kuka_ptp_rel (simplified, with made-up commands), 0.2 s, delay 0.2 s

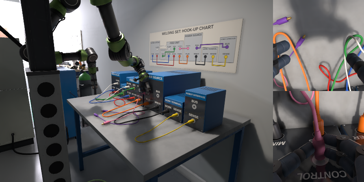R joints -40 33 51 -36 -103 -50, 550 80 945, 15 0 -99, -2 100 0, 11, tips 0 -13 144, 12 15 146, -12 14 146. L joints 3 -43 137 -37 -79 -106, 231 292 1000, 5 -2 -100, 29 96 0, 84, tips 0 51 145, 12 -50 147, -12 -50 147. Torso joints 794. Base. Camera -178 -875 1230, 55 81 -22, 83 -56 0

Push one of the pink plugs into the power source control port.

R: PTP_REL {A1 0.09, A2 0.41, A3 -0.79, A4 0.02, A5 0.36, A6 0.15}
R: GRIP(0.0)
L: GRIP(84.9)
